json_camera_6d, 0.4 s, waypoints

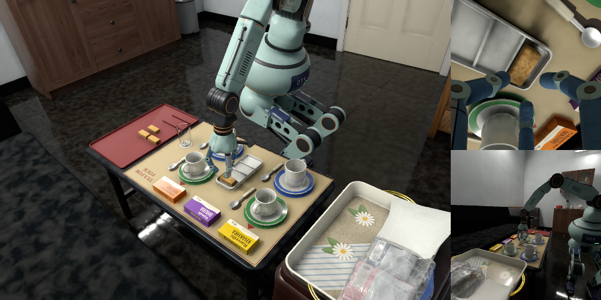R -4 66 1128, 2 83 56, -66 43 -62, 38, tips 0 -29 147, 22 14 146, -22 14 146. Base. Camera 1240, -8 -78 -62
{"arm": {"position": [-0.004, 0.066, 1.128], "rotation": [0.749, 0.360, -0.556, -0.662, 0.427, -0.616], "gripper": 0.038, "thumb": [0.000, -0.029, 0.147], "index": [0.022, 0.014, 0.146], "middle": [-0.022, 0.014, 0.146]}, "base": [0.000, 0.000, 0.000]}

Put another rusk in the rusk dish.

{"arm": {"position": [-0.070, -0.012, 1.155], "rotation": [0.744, 0.365, -0.559, -0.668, 0.439, -0.601], "gripper": 0.039, "thumb": [0.000, -0.029, 0.147], "index": [0.023, 0.014, 0.146], "middle": [-0.023, 0.014, 0.146]}, "base": [0.000, 0.000, 0.000]}
